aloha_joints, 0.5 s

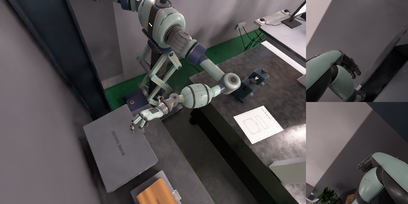R joints 87 45 -18 136 88 -70 129, 322 -66 512, -8 99 -7, 100 8 -3, 96, tips 15 -12 123, 21 106 124, 4 106 125, -13 107 122. L joints 113 112 -121 126 -4 -25 64, 489 522 133, 70 30 -65, -71 17 -69, 37, tips 14 -21 124, 24 -73 126, 6 -73 125, -10 -40 66. Torso joints 419. Camera 585 726 782, -31 -40 -86, -86 51 8
[1.978, 1.950, -2.103, 2.201, -0.065, -0.437, 1.122, 0.39, 0.014, -0.021, 0.124, 0.024, -0.073, 0.126, 0.006, -0.073, 0.125, -0.010, -0.040, 0.066, 1.513, 0.792, -0.316, 2.368, 1.532, -1.221, 2.258, 1.00, 0.015, -0.012, 0.123, 0.021, 0.106, 0.124, 0.004, 0.106, 0.125, -0.013, 0.107, 0.122, 0.419]

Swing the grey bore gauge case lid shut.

[1.985, 1.960, -2.125, 2.201, -0.097, -0.424, 1.134, 0.37, 0.014, -0.022, 0.124, 0.024, -0.073, 0.125, 0.006, -0.073, 0.125, -0.010, -0.040, 0.065, 1.513, 0.793, -0.315, 2.369, 1.532, -1.221, 2.259, 1.00, 0.015, -0.012, 0.123, 0.021, 0.106, 0.124, 0.004, 0.106, 0.125, -0.013, 0.107, 0.122, 0.419]
